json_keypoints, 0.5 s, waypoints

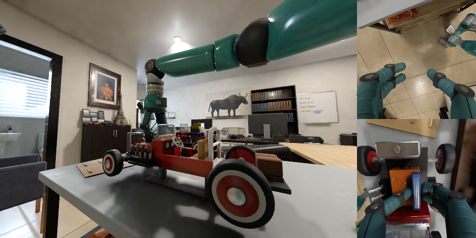R 592 2 118, 1 -1 -100, 79 -61 2, 18, tips 0 -17 145, 12 18 147, -12 18 147. L 392 343 216, 0 0 -100, -87 -50 0, 39, tips 0 29 145, 12 -28 147, -12 -28 146. Base. Camera 178 -14 154, 99 -16 7, -16 -99 0
{"right": {"points": [590.3, 3.0, 238.2, 576.5, 13.5, 117.9, 607.0, -9.8, 118.5], "thumb": [0.0, -17.4, 144.5], "index": [11.5, 18.3, 146.6], "middle": [-11.5, 17.7, 146.8]}, "left": {"points": [391.6, 343.2, 335.9, 366.0, 328.3, 215.9, 417.6, 357.8, 215.9], "thumb": [0.0, 28.7, 145.5], "index": [11.5, -27.8, 146.5], "middle": [-11.5, -27.8, 146.5]}, "base": [0.0, 0.0, 0.000]}

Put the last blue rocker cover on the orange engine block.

{"right": {"points": [591.1, -1.1, 297.7, 576.4, 10.0, 177.3, 609.3, -15.4, 178.1], "thumb": [0.0, -19.9, 145.4], "index": [11.5, 17.8, 146.6], "middle": [-11.5, 18.4, 146.8]}, "left": {"points": [391.7, 343.1, 336.0, 365.9, 327.9, 216.0, 417.8, 357.6, 216.0], "thumb": [0.0, 29.0, 145.8], "index": [11.5, -28.1, 146.2], "middle": [-11.5, -28.1, 146.1]}, "base": [-0.1, 0.1, 0.000]}
